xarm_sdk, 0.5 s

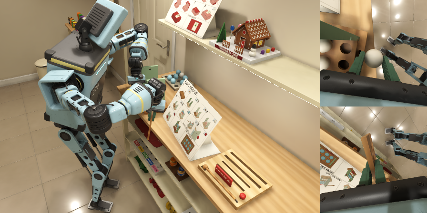R 457 -215 216, -14 11 -98, -99 -7 13, 9. L 304 137 133, 9 -24 -97, -93 -36 0, 42. Base. Camera 630 -1192 999, -11 81 -58, 99 14 1
right.set_servo_cartesian([456.8, -215.3, 216.3, 172.3, 6.6, -86.8])
right.set_gripper_position(66)
left.set_servo_cartesian([303.5, 136.7, 132.6, 179.9, -15.0, -68.7])
left.set_gripper_position(327)
base.move(0.0, 0.0, 0.0)

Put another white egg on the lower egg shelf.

right.set_servo_cartesian([456.7, -215.3, 216.6, 172.3, 6.7, -86.8])
right.set_gripper_position(0)
left.set_servo_cartesian([358.5, 159.2, 125.8, 179.9, -15.0, -68.7])
left.set_gripper_position(304)
base.move(0.1, 0.0, 0.0)
